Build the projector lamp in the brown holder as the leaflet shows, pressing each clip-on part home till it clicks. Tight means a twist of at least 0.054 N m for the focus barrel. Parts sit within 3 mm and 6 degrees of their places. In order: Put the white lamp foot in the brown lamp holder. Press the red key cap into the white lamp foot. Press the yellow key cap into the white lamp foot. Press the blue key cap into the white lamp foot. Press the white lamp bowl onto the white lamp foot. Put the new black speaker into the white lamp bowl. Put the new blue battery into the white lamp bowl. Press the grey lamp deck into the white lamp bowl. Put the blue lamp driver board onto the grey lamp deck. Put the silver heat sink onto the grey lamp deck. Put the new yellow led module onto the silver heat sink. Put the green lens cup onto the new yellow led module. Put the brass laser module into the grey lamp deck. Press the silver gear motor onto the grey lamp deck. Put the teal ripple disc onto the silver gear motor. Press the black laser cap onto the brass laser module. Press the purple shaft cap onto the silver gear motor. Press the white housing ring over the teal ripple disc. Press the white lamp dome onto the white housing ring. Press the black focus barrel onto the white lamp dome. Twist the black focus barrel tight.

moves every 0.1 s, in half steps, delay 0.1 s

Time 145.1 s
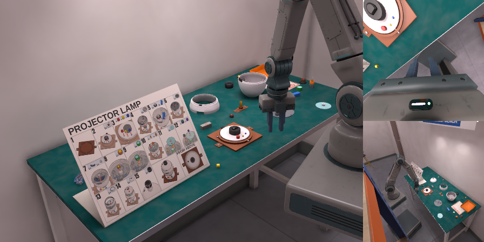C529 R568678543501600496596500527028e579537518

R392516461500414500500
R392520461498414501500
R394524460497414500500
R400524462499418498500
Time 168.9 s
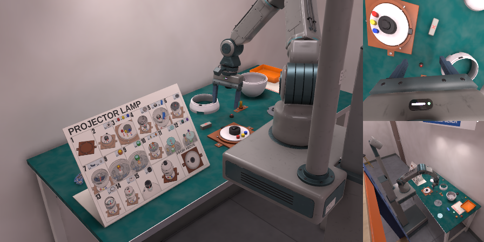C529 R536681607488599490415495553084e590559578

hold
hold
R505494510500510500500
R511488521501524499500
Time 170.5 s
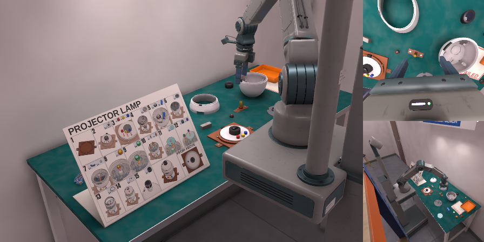C529 R559668644495600506554498584084e581555575

R542506563496582496500
R541508562496580499500
R539508558496574499500
R535508554496568499500
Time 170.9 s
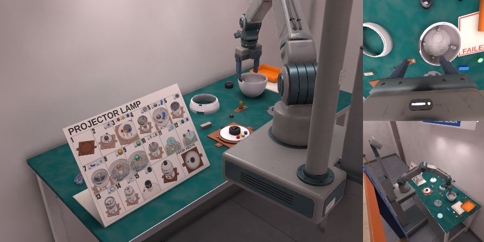C529 R568669657499600503591499541084e577563582

R527508544497558500500
R523508534497546500500
R517506526499534501500
R511504518500522500500
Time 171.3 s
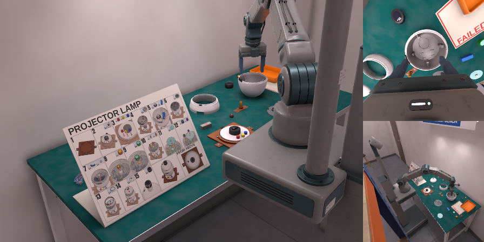C529 R573671665500600501600500506084e576572586

R506502508500512500500
hold
R501500501
hold
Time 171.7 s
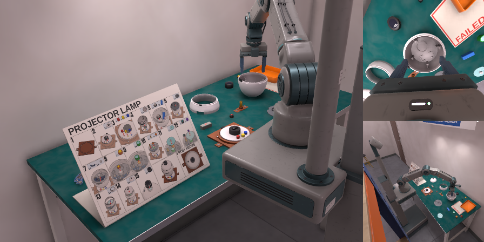C529 R574671666500600501600500501084e576573587

R503502500
R504512498499500499500
R504522498497500497500
R503524500
R500520500
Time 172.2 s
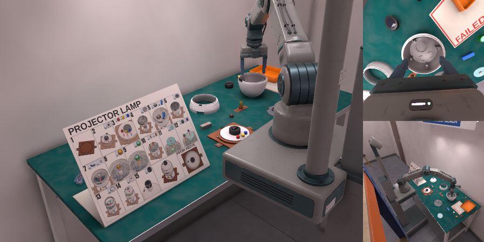C529 R574674666501600500600499501084e576576588

R501520499
R500524500
R500522500
R500514500
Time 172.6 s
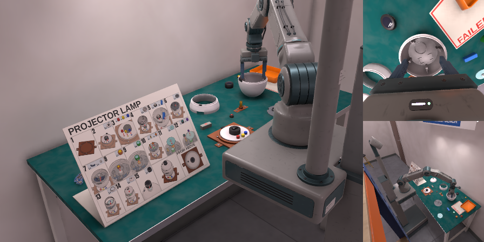C529 R574679666501600500600499501084e576578589

R500506500
hold
hold
R499498499500500500526
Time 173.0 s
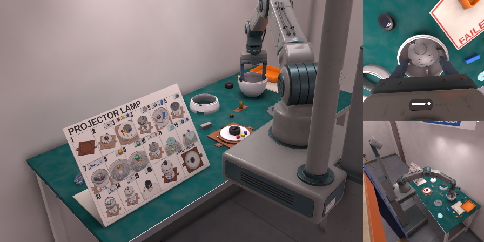C529 R575680666501600500600499501084e576579590

R499496499
R500494500
hold
hold
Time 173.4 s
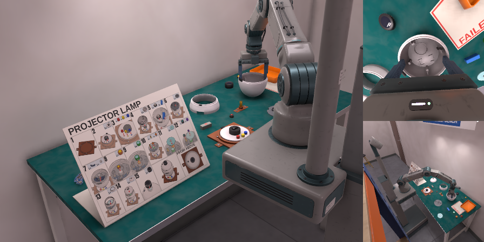C529 R574680666501600500600499501101e576578589

hold
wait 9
R497482497500498500500
R497466492500494500500
R490452472500482500500
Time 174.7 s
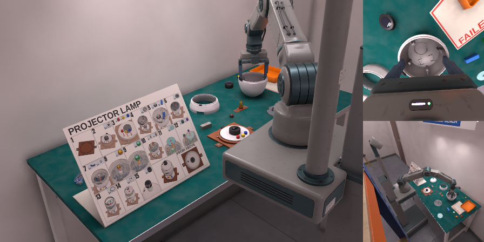C529 R574676665501600500600499503101e576576588

R483450447499470501500e510428463
R472448418499452501500e512408449
R464452397500440500500e508402437
R459464384500432500500
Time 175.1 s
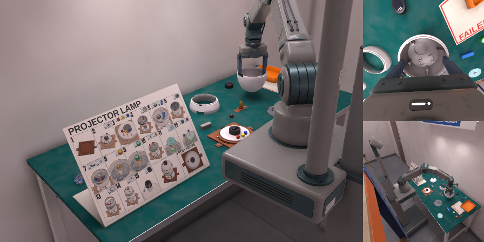C529 R570667653500600500596500529101e577558578

R458478377499428501500
R459488376499426501500
R458492375499426499500
R458494375499426499500
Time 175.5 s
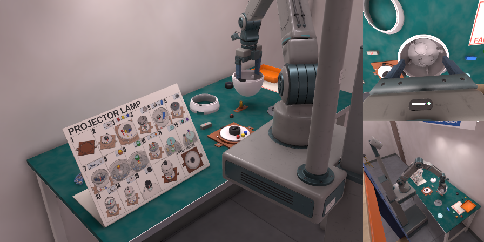C529 R561663627500600500568500573101e578543564

R456496376497426500500
R458498377499426501500
R459502379499426501500
R461506383497430500500
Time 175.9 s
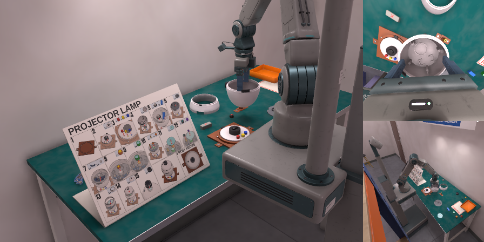C529 R552663601500600500520499598101e577534553

R463508393497438500500
R468508411499448501500
R474510428500458500500
R482510448499468499500
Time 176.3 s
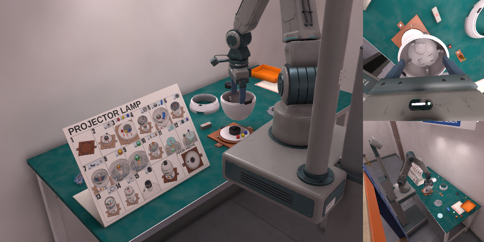C529 R545664580500600500477500597101e574530546

R487506467497478500500
R495502482499490501500
hold
hold
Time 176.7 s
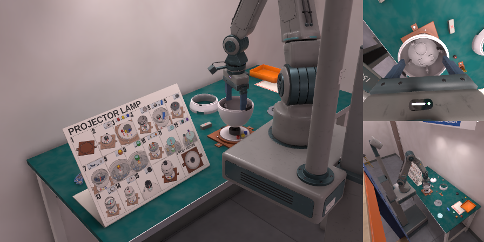C529 R542666574500600500464500593101e573530545

hold
R500500500
hold
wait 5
R497506500501498501500
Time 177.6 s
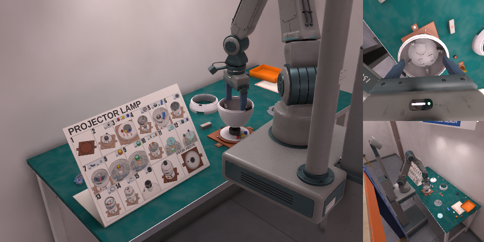C529 R542666574500600500465501594101e573530546

R497510500
R499510499503500500500
R500508500
R500508500
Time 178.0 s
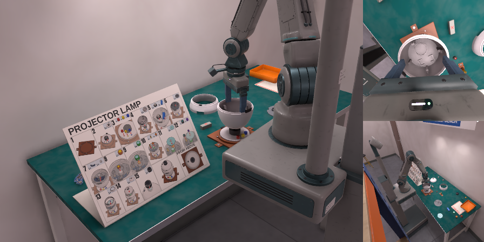C529 R542668574500600501464499593101e571531547

R501508501
R500508500
R500508500
R500510500
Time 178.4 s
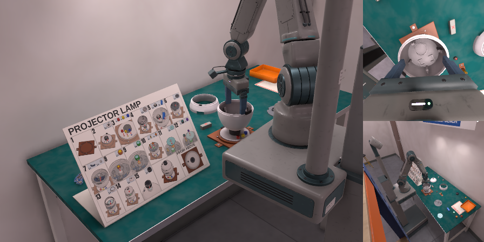C529 R542670574500600501464499593101e570532548

R500510500
R500510500
R501514501
R501518501
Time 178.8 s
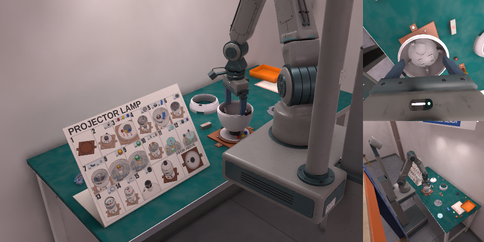C529 R542670574500600501464499593101e569532549

R501520501
R503522500
R503524500
hold
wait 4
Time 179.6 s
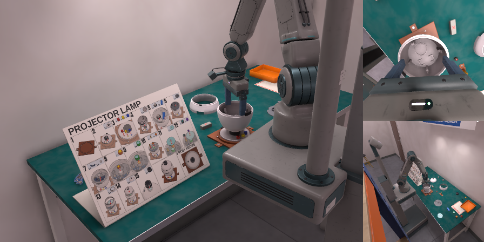C529 R542671574500600501464499593101e569532549

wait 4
R503518500
R503514500
R501510501
R501506501
R501504501
R501502501
hold
hold
hold
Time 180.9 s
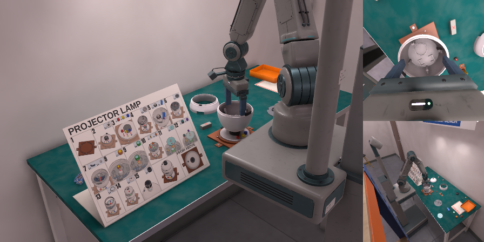C529 R542671574500600501464499593101e569532549

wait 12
R503502500500500500490
R503502500500500500490
R501502501500500500495
hold
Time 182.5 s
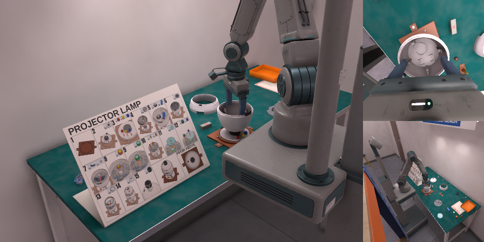C529 R542671574500600501464499593088e569532549

R499494499
R499478499
R497462500
R493450507500504500500
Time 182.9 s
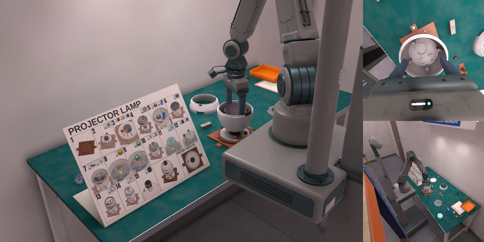C529 R542667574500600501464499593088e571530546

R480450519499510501500
R452468543499524501500
R427488566500538500460e474524541
R410504581499546499460
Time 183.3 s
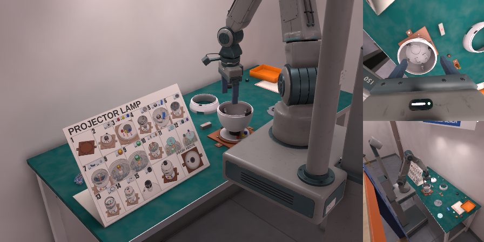C529 R533659582500600501480499598071e570530546

R407512583500548500467
R409522582500548500500
R409532582500548500500
R409538582501548501500
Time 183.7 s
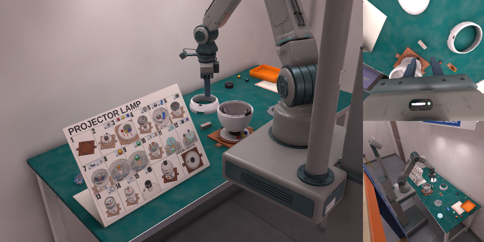C529 R513664600500600500515500599038e558541559

R410540580503548500500
R413540580503546500500
R413544580501546501500
R413548580501546501500
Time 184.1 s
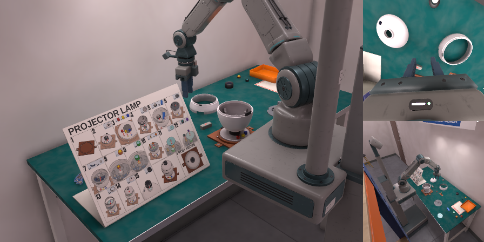C529 R495672617501600500548499588038e543558569

R414550576501544501500
R420550570501540501500
R432548563501536501500
R444542552501530501500
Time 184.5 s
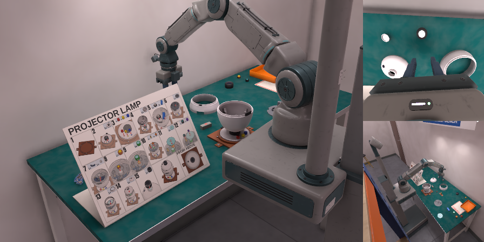C529 R478682632500600500572500570038e529580575

R457534542501524501500
R469526531501516501500
R481516521501510501500
R492508512
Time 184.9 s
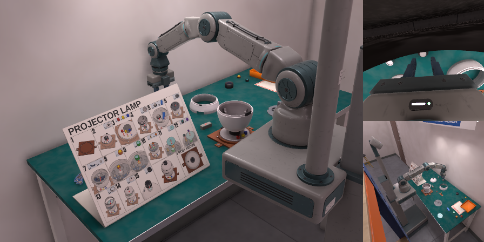C529 R471688638500600500580500560038e524595577

R497502503500502500500
hold
hold
hold
hold
